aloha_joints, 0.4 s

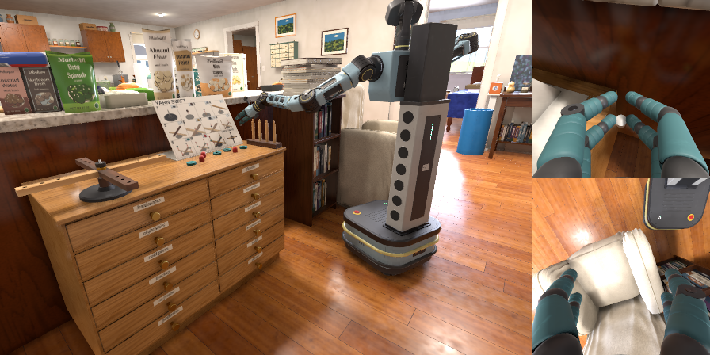R joints 35 119 -29 122 115 -85 -75, 323 -426 931, 0 0 -100, 0 100 0, 112, tips 19 -66 131, 19 66 131, -19 66 131, -19 -66 131. L joints 33 48 -12 61 17 -45 126, 631 642 791, 65 52 -56, 63 -78 0, 10, tips 18 13 131, 19 -13 131, -19 -14 132, -19 14 132. Torso joints 567. Base. Camera -991 1277 1036, 84 -42 -34, -45 -89 -3
[0.579, 0.830, -0.207, 1.057, 0.294, -0.786, 2.200, 0.09, 0.018, 0.013, 0.131, 0.019, -0.013, 0.131, -0.019, -0.014, 0.132, -0.019, 0.014, 0.132, 0.606, 2.082, -0.514, 2.136, 2.003, -1.476, -1.303, 1.00, 0.019, -0.066, 0.131, 0.019, 0.066, 0.131, -0.019, 0.066, 0.131, -0.019, -0.066, 0.131, 0.567, 0.000, 0.000, 0.000]

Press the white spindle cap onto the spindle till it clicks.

[0.413, 1.086, -0.158, 1.275, 0.880, -0.736, 1.786, 0.09, 0.018, 0.013, 0.131, 0.019, -0.013, 0.131, -0.019, -0.009, 0.129, -0.019, 0.009, 0.130, 0.606, 2.082, -0.515, 2.136, 2.003, -1.476, -1.303, 1.00, 0.019, -0.066, 0.131, 0.019, 0.066, 0.131, -0.019, 0.066, 0.131, -0.019, -0.066, 0.131, 0.567, 0.000, 0.000, 0.000]
